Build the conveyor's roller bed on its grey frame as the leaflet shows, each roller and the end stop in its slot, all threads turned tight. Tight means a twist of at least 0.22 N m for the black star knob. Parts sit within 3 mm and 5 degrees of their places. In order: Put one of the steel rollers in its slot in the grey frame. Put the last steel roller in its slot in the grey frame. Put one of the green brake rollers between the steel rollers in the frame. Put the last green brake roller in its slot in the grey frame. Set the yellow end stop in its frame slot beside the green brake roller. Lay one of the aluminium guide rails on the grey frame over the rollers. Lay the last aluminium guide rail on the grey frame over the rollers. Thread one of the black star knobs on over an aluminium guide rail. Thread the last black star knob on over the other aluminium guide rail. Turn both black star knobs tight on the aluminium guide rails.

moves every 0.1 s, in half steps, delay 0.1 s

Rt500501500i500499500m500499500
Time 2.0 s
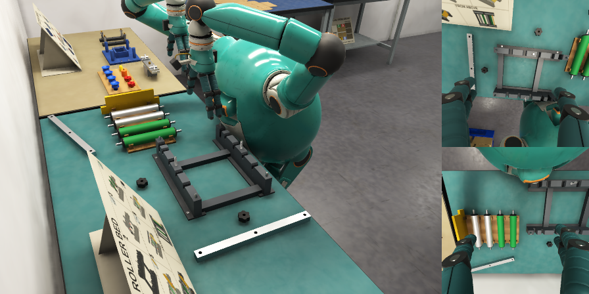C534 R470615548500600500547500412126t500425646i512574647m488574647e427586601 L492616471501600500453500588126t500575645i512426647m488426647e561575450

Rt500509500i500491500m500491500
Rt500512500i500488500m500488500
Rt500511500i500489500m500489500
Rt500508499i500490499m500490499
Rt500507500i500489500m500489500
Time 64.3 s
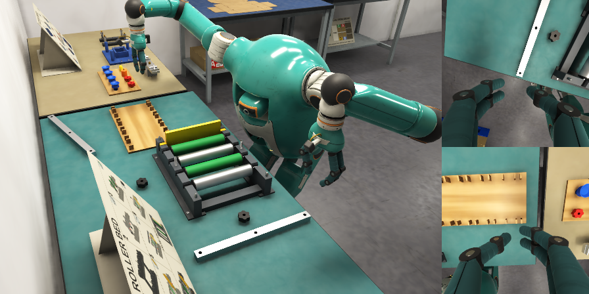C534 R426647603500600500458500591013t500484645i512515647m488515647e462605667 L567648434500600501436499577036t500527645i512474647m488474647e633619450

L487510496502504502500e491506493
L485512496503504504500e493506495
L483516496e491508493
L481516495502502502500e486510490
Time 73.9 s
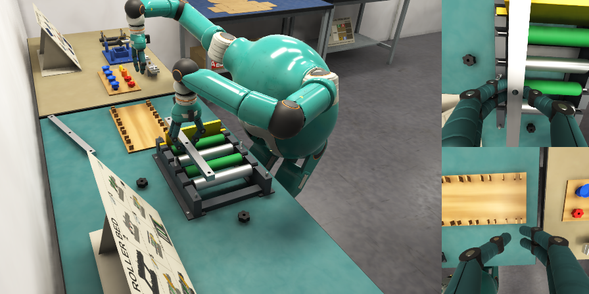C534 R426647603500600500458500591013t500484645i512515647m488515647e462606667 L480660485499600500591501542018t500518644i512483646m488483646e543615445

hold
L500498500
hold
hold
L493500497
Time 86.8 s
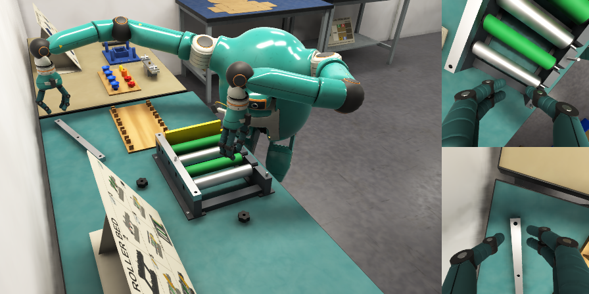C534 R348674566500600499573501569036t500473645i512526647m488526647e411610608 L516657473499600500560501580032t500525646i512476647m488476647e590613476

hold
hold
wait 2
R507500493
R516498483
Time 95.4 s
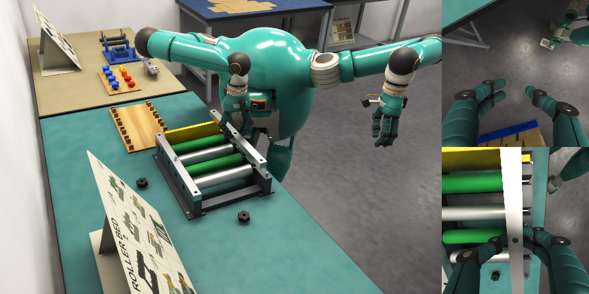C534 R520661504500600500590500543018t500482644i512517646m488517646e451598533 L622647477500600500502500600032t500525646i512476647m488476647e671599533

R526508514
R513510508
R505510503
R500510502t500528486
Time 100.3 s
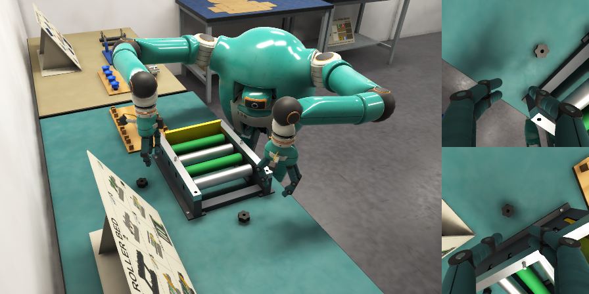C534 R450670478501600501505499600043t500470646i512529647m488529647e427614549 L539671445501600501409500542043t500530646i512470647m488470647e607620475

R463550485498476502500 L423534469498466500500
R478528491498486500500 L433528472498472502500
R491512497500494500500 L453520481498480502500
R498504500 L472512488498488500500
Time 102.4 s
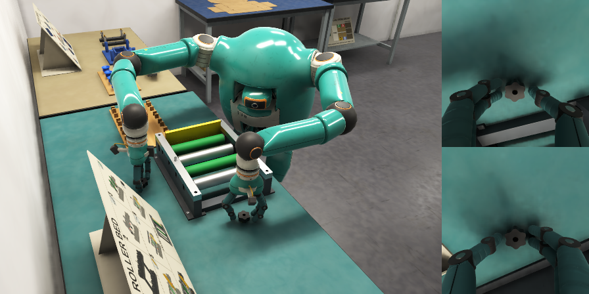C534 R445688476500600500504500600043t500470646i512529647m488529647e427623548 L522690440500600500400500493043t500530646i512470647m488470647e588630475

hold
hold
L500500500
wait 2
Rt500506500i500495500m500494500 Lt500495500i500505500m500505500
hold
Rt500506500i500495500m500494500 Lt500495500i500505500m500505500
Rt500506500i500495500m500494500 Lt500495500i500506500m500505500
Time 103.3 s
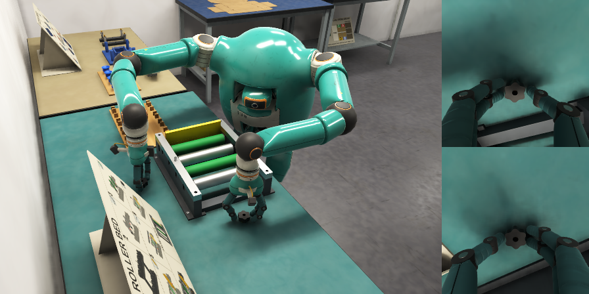C534 R445688476500600500504500600033t500475646i512525647m488524647e427623548 L522690440500600500400500493034t500526646i512475647m488475647e588630475

Rt500506500i500495500m500494500 Lt500495500i500505500m500505500
Rt500501500i500495500m500499500 Lt500495500i500506500m500505500
Rt500507498i500496499m500494498 Lt500494498i500504499m500504499
Rt500519492i500487495m500485494 Lt500482493i500513495m500513495
Rt500530486i500479492m500477491 Lt500472486i500522491m500522491
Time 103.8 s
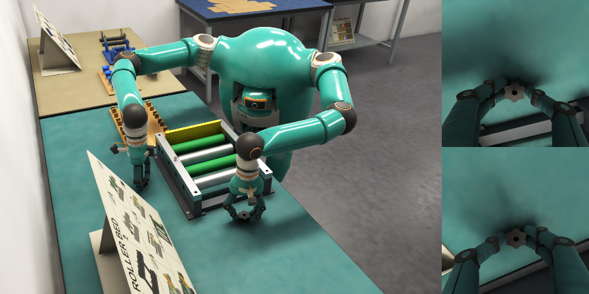C534 R445688476500600500504500600028t500477646i512522647m488522647e427623548 L522690440500600500400500493028t500523646i512478647m488477647e588630475

Rt500532483i500476490m500475489 Lt500469484i500525490m500524490
R500496500t500531484m500475490 L500494500i500524490m500525490
R502488500i500476490 L500486502500498500500
R506474501500496500500t500530485 L500472512500494500500
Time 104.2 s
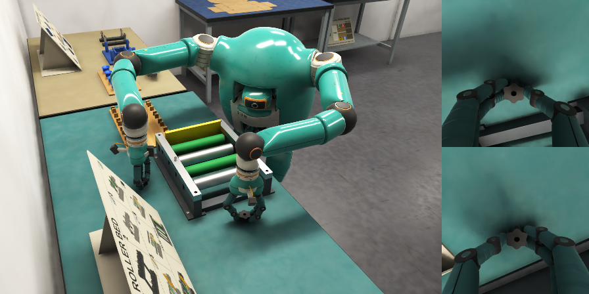C534 R445688476500600500504500600025t500480645i512522646m488521646e427622548 L522689440500600500400500493025t500521645i512480646m488478646e588630475

R512462502500492500500 L498456529500488500500t500471486e514472498
R521454505500484500500 L497448549500480502500t500473488i500522492m500524491e522466497
R531450507500476500500 L498448569502470502500t500479491i500517494m500519493
R538448508502472500500 L498450581502466500500
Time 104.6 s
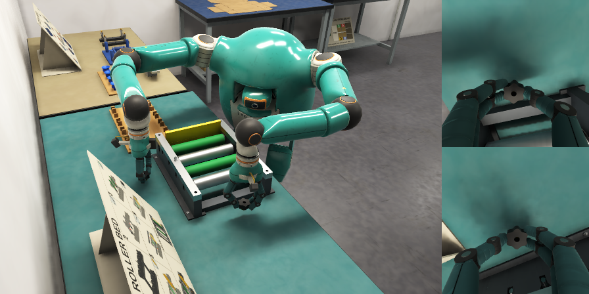C534 R449679476500600500494500600025t500480645i512522646m488521646e427618548 L522680448500600500402499481025t500521645i512480646m488478646e593623475

R544450508502468500500 L497452585502464500500t500476490i500519493m500521492
R546452509500466500500 L497452587502462500500t500473488i500522492m500523491
R546454509500466500500 L497450587502462500500t500471485i500524490m500526489
R542456508500468500500 L497452587502462500500
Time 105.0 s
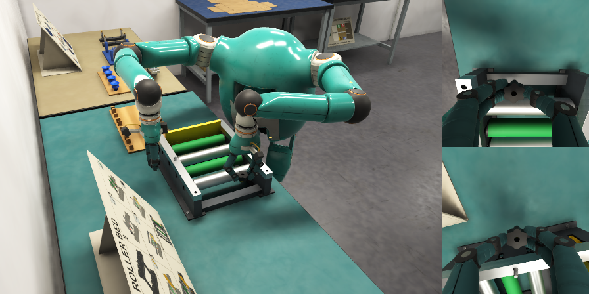C534 R458668478500600500470500595025t500480645i512522646m488521646e429613547 L521669467499600500411499454025t500521645i512480646m488478646e596618475

R538460508502472500500 L497452587502462500500
R529468506502480500500 L497458585502462500500t500471486
R519480503500486500500 L497470585502462500500
R509490503500470500500e502488502 L494486584502462500500
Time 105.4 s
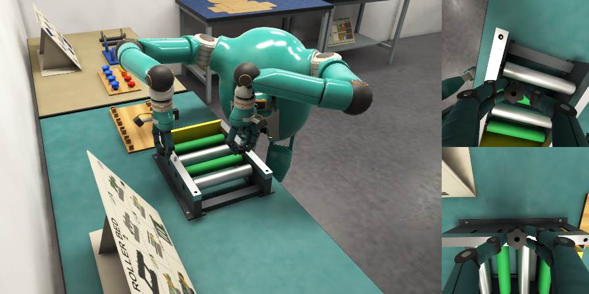C534 R466660480500600500453500588025t500480645i512522646m488521646e431610546 L521659486499600499428499431025t500521644i512480646m488478646e594612476

R502496502500438500500 L495506578502466500500
R500500500500414500500 L497516561502474500500
R500504500502408500500 L500518540502482500500
R500498498502406500500 L499510520502466500500t500473488i500522492m500524491
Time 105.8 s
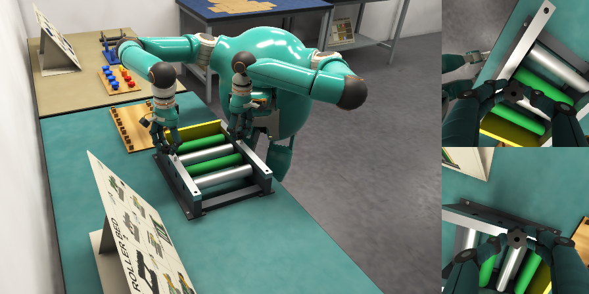C534 R466660480500600500421500562025t500480645i512522646m488521646e431610546 L520660500500600499444499417025t500521644i512480646m488478646e591611476

R500500500500406500500 L499506508502432500500t500479492i500517494m500520493
R500500500500406500500 L500502502502406500500t500480492m500519493
R500500500500406500500 L500500500502398500500t500476490i500519493m500521492
R502500500500406500500 L500498498502398500500t500473488i500521492m500524491
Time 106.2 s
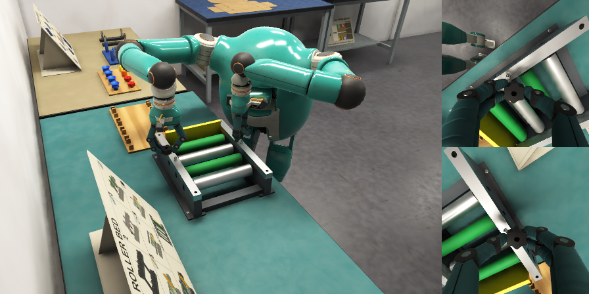C534 R466660480500600500401500486025t500480645i512522646m488521646e430612545 L520662503500600500497500400025t500521645i512480646m488478646e590609477

R500500500500406500500 L500498498502398500500t500470485i500524490m500526489e503476504
R500500500500406502500e500500500 L500500500500420500500
R500500500500406502500 L500500500500462500500
R500496498500406500500t500529486i500475490 Lt500471486
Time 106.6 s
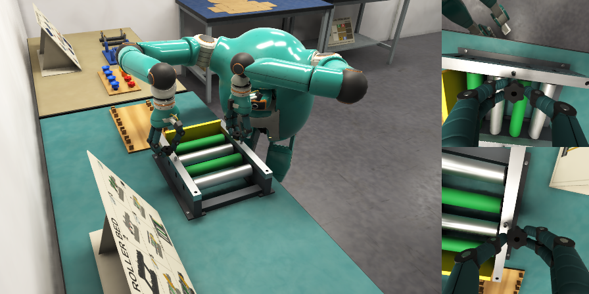C534 R466659480500600500434500425025t500480645i512522646m488521646e430613545 L520661503500600500557500418025t500521645i512480646m488478646e591605478

R500504500502406500500 Lt500476490i500519493m500522492
R500500500500404500500 L500498500500500500500t500480492i500516494m500519493
R500500500500406500500
R500498500502428500500 Lt500479492
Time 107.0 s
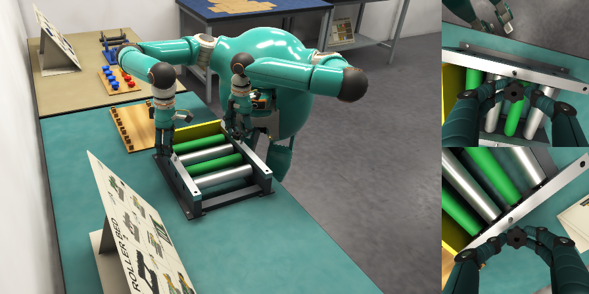C534 R466660480500600500500500400025t500479645i512522646m488521646e430615545 L520661503500600500558500419025t500521645i512480646m488478646e591605478

R500500500500464502500
hold
R500500500500500500500
hold
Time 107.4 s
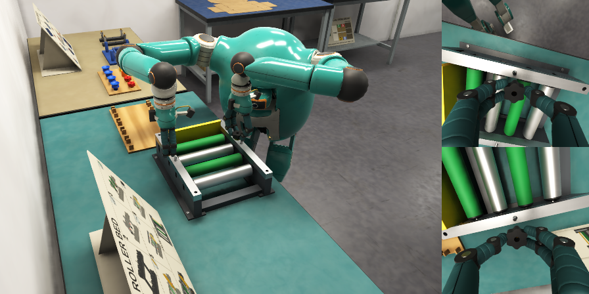C534 R466660480500600500525500403025t500479645i512522646m488521646e431615545 L520661503500600500558500419025t500522645i512480646m488478646e591605478

hold
R507502503 L507502505
R515504506 L512504510
R521508507 L516508514
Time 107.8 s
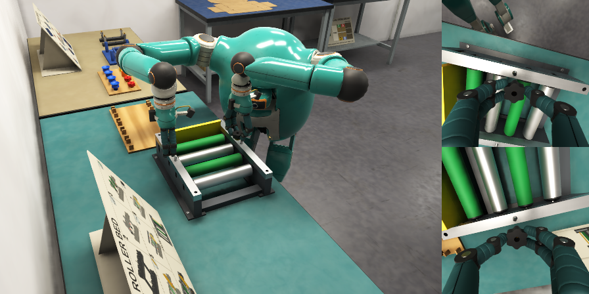C534 R467660480500600500524500403025t500479645i512522646m488521646e431615545 L521662504500600500558500419025t500522645i512480646m488478646e592605477

R524510509 L518510513
R517512506 L513512508
R509514503 L505512503
R502514500 L500512502
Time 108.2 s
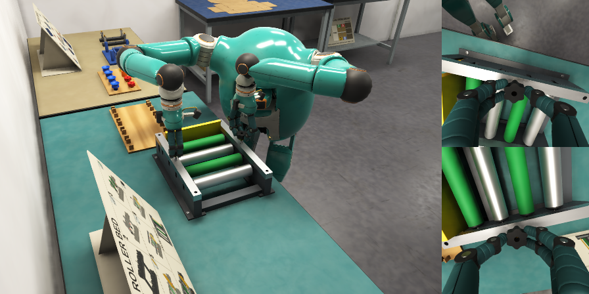C534 R472662482500600500524500403025t500479645i512522646m488521646e431616544 L524664506500600500558500419025t500522645i512480646m488478646e593606477

R500510500 L500512502
R500508500 L500510500
L500506500
R500502500
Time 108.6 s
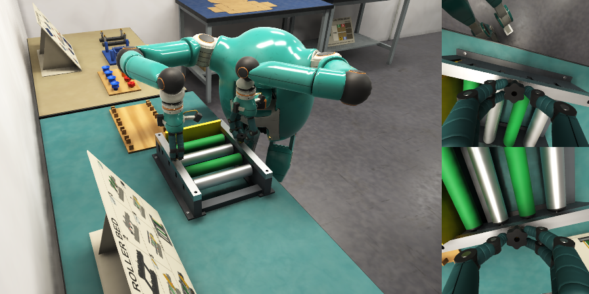C534 R472665482500600500524500403025t500479645i512522646m488521646e431617544 L524666506500600500558500419025t500522645i512480646m488478646e593607477

hold
hold
R500504500 L500504500
R500508500 L500508500
hold
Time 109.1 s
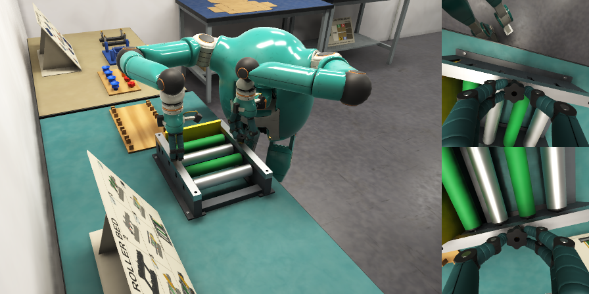C534 R472665482500600500524500403025t500479645i512522646m488521646e431618544 L524667506500600500558500419026t500522645i512480646m488478646e593608477

R500502500500508500500 L500504500500506500500t500477490i500517494m500520493
R500502500500546500500e500494500 L500504498500546500500t500474488i500519492m500522491
R500502500500586500500 L500504498500588500500t500471486i500522491m500524490
R500502500500606500500 L498504498498608500500t500470486i500523491m500525490
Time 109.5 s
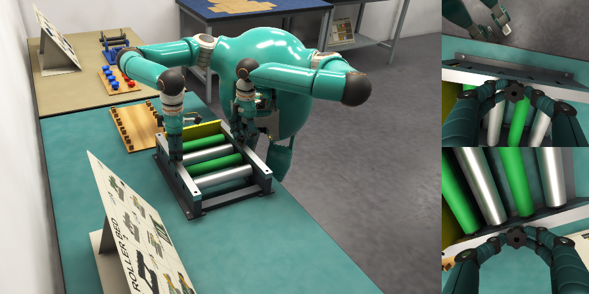C534 R472665482500600500501500400025t500479645i512522646m488521646e431617544 L524667506500600500538500407025t500521645i512480646m488478646e593610476

R500502500500612498500 L498504498498612500500
R500502500500612498500e500490502 L498504498500612500500
R500502500500610500500 L498504498500612498500
R500502498500610500500i500475489 L498504500498612500500
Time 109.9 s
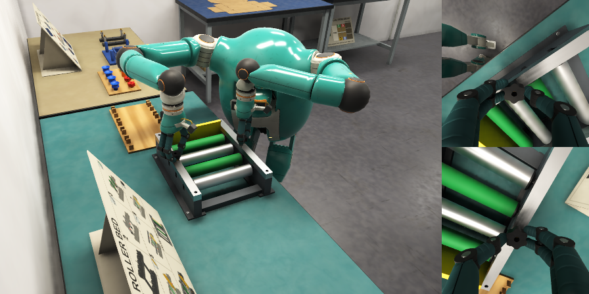C534 R472665482500600499426500432025t500479645i512522646m488521646e431615544 L524667505500600500457500410025t500521645i512480646m488478646e593613476

R500502498500610498500 L498504500498610500500
R498502498500610498500 L498504500498612500500
R498502498500610498500 L498504500500612500500e500512498
R498502500500612500500 L498504500500612500500
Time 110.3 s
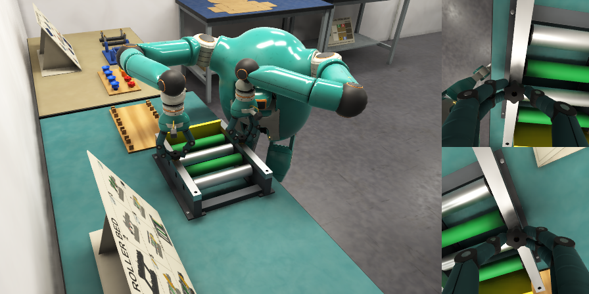C534 R472666481500600499400500499025t500479645i512521646m488521646e431615544 L524667506500600500408500462025t500521645i512481646m488478646e592616475

R498502500500612500500e502490500 L498504500498612500500
R498502498500610500500 L500504500498612500500
R498502500500610498500 L500504502498612500500
R496502501500610498500 L500504500500610500500
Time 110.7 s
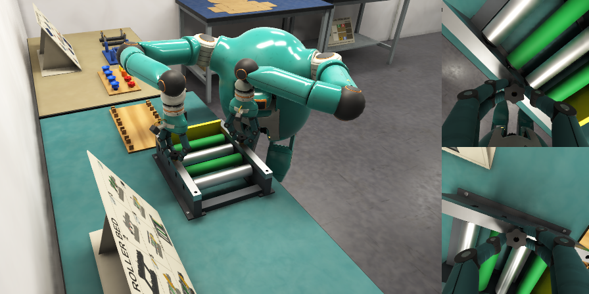C534 R472666481500600500440500580025t500479645i512521646m488520646e431613544 L523667506500600500415500552025t500521645i512481646m488479646e591619475

R496502501500610500500e500488502 L500504500500610500500e498508500
R496502501500610500500 L500504500498612500500
R496502501500610500500 L502504500498612500500
R496502503500612500500 L502504500500612500500
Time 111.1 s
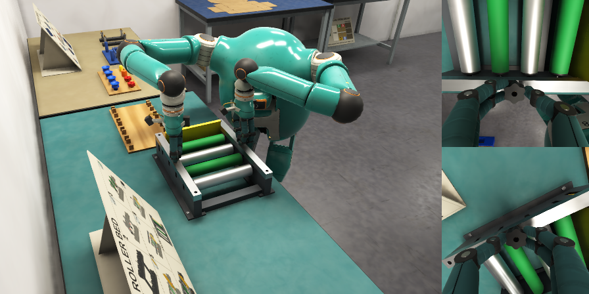C534 R472666481500600500519500598025t500479645i512521646m488520646e432611544 L523667506500600500482500598025t500521645i512481646m488479646e590621475

R496502503500612500500 L502504500500612500500
R496502503500610500500e501488504 L502504500500612500500e506490499
R496502503500610500500 L502504500498612500500e506480501
R496502503500610500500 L502504498498610500500
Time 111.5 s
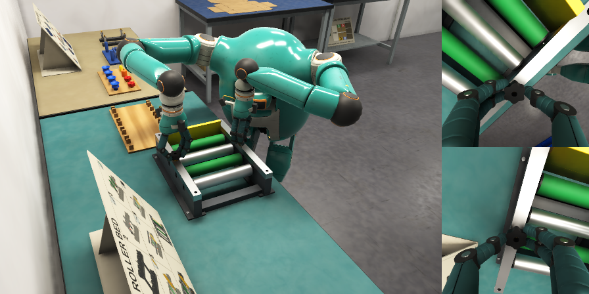C534 R472666481500600500586500551025t500479645i512521646m488520646e432609545 L524667507500600500561500579025t500521645i512481646m488479646e591620475

R498504502500610500500 L502504498500612500500
R498504502500610500500 L502504498500612498500
R498502502500604500500t500523491i500482493m500481493 L502504498498604498500t500477490i500517494m500520493
R498502502500564500500t500508497i500493498m500493498 L500504498500564500500t500492497i500506498m500507498
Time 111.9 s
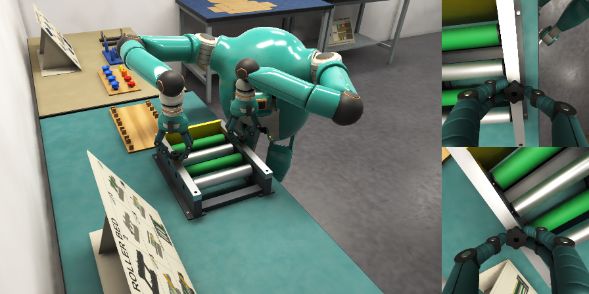C534 R472666481500600500596500471025t500479645i512521646m488521646e432607545 L524667507500600500600500508025t500521645i512481646m488479646e590623475

R498504502500522500500t500499500i500501500m500501500 Lt500501500i500499500m500499500
Rt500498500i500502500m500502500 Lt500502500i500498500m500498500
Rt500497500i500503500m500503500 Lt500503500i500497500m500497500
Rt500496500i500503500m500503500 Lt500503500i500496500m500496500
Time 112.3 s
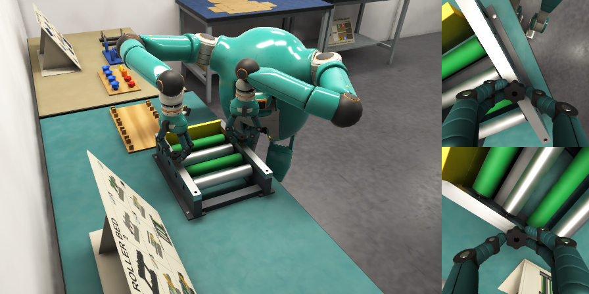C534 R471666482500600500588500453030t500477645i512524646m488523647e432607546 L524667506500600500600500490030t500524645i512478646m488477646e590624475

Rt500494500i500505500m500505500 Lt500505500i500493500m500495500
Rm500505500
R500498500500492500500i500502500m500503500 L500500500500494500500i500496500
R500498500500452500500 L500500500500454500500i500499500e502488500
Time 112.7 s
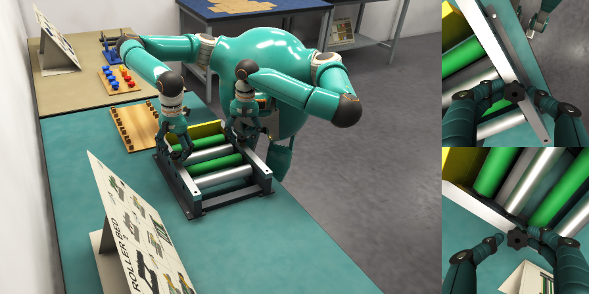C534 R471666482500600500589500454040t500471645i512528646m488528647e432607546 L524668506500600500600500491040t500529645i512472646m488472646e590624475

R500500500500412500500 L500500500500412500500
R500500500500394500500e500504498 L500500500500394500500
R502500500500390500500 L500500500500390500500
R502500500500390502500 L500500500502390500500
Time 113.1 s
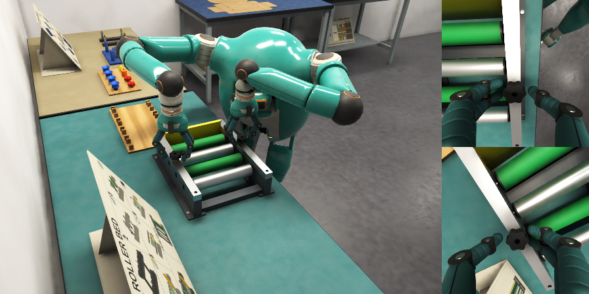C534 R471666482500600500598500518041t500470645i512528646m488529647e431609546 L524668506500600500585500553041t500530645i512471646m488471646e591621475

R500502500500390502500 L500500500502390500500
R500500498500390500500 L500500500500390500500e504482501
R500500500502390500500 L500500500500390500500
R500500500500390502500 L500500500500390500500
